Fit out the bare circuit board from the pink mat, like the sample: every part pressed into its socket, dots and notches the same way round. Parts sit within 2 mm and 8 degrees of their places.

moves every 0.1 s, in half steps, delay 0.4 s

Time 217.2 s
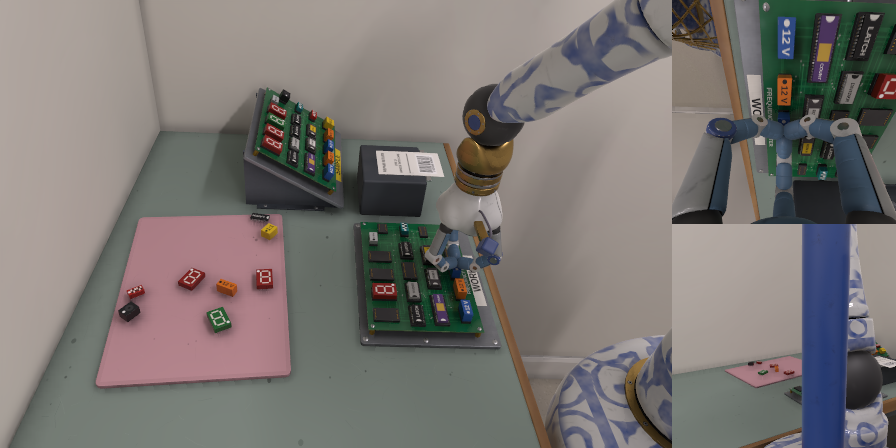C538 R552637403500600501411500545001t500491631i507504631m492504631e591518356

hold
hold
R502508499
R502492499t500501501i496499500m504498500
R502480499t500496502i502503502m498502502
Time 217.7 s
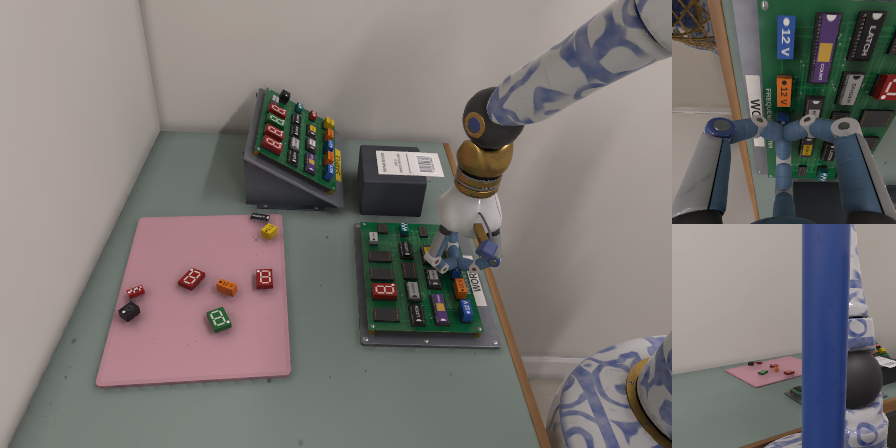C538 R552637403500600501411499545000t500492629i507503629m492504629e590518357

R502470499t500493502i506505502m494504502
R500466500i507505502m494504502
R500468500
R500478500
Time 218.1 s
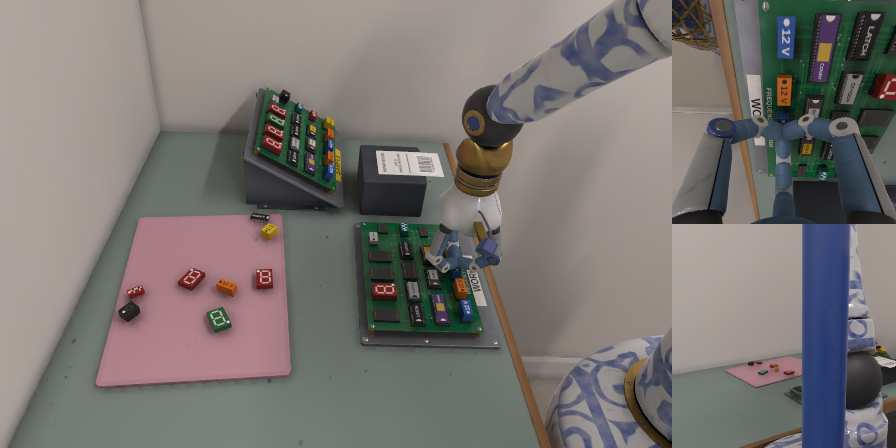C538 R552636403500600500411500545000t500491631i507502630m493504630e591518356

hold
hold
hold
R500494500
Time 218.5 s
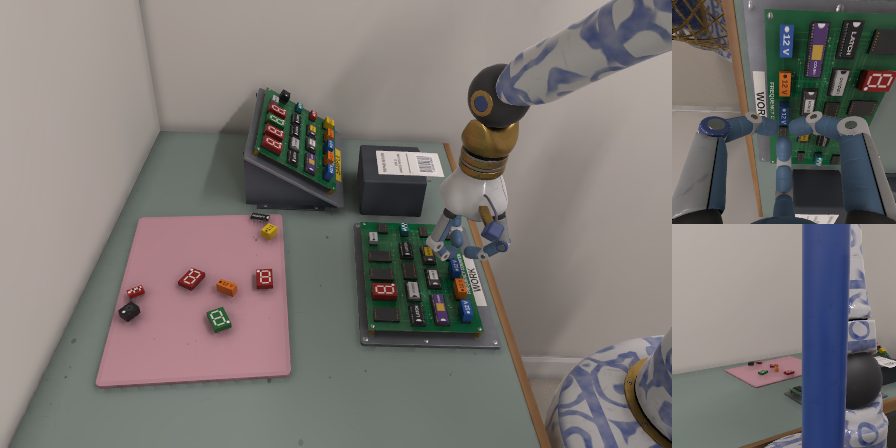C538 R553630403500600500411500545014t500485632i513508632m487507632e596517355

R500488500
R500490500
hold
hold
B500499500
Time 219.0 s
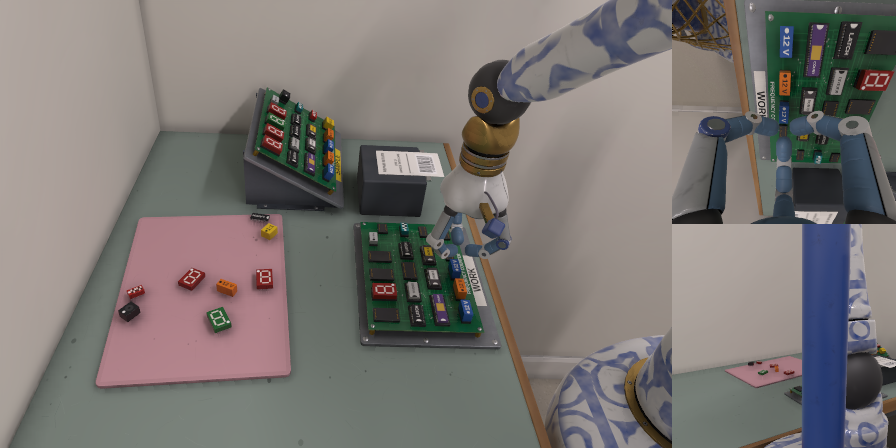C538 R552629403500600500411500545015t500485632i514508633m487508633e597516355

B500493501
B500482502
B500469503
B501460503
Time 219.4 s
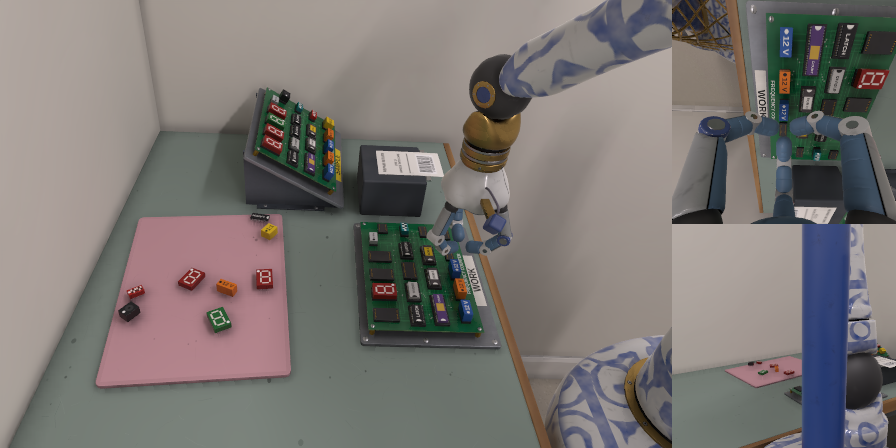C538 R552627403500600500411500545015t500485632i514508633m487508633e598516355

B501455504
B501455504
B500460504
B500469503
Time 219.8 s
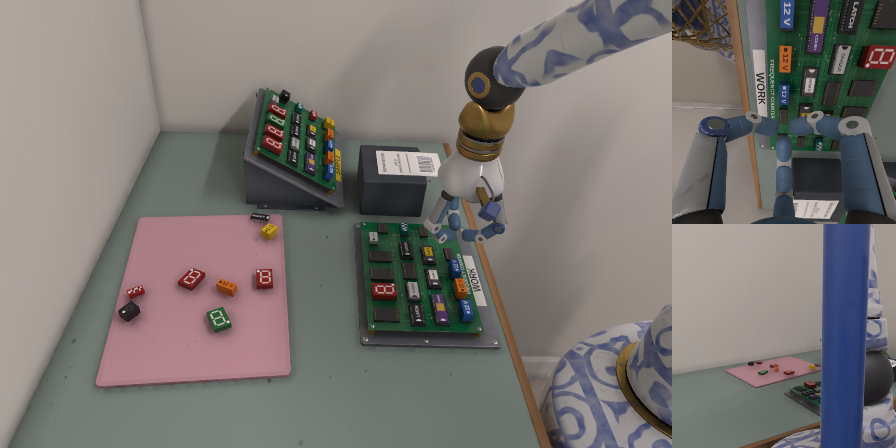C538 R552627411500600501411500545015t500485632i514508633m487508633e598516361

B500482502
hold
hold
hold
